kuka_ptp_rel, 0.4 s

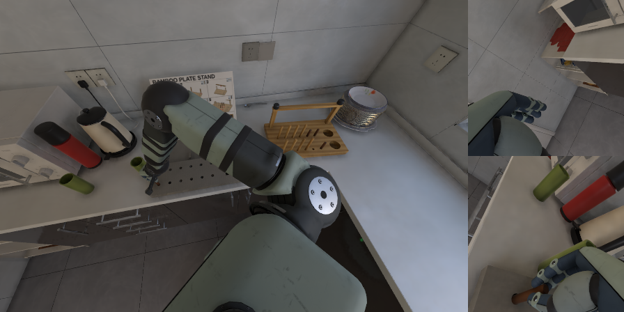R joints 115 -12 14 93 3 15 -7, 553 -33 872, -1 0 -100, 93 36 -1, 5, tips 13 31 105, 20 47 105, 5 49 105, -8 34 55. L joints 157 -8 -58 121 -31 -10 6, 411 457 1154, 1 0 -100, -82 -58 -1, 81, tips 13 10 103, 18 -89 104, 3 -89 105, -11 -90 102. Torso joints 780. Base. Head -48 56. Camera 102 -51 1501, 37 -41 -83, -74 -67 0

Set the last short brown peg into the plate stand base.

R: PTP_REL {A1 1.98, A2 0.18, A3 0.44, A4 1.16, A5 0.10, A6 -0.77, A7 0.25}
R: GRIP(0.1)
R: SET_thumb({thumb_x -0.9, thumb_y -5.1, thumb_z 1.1})
R: SET_index({index_x -0.1, index_y 1.0, index_z 0.4})
R: SET_middle({middle_x 0.3, middle_y 2.2, middle_z 1.0})
R: SET_ring({ring_x 0.2, ring_y 0.0, ring_z -1.4})
L: PTP_REL {A1 0.05, A2 0.00, A3 -0.04, A4 0.06, A5 -0.02, A6 0.01, A7 -0.06}
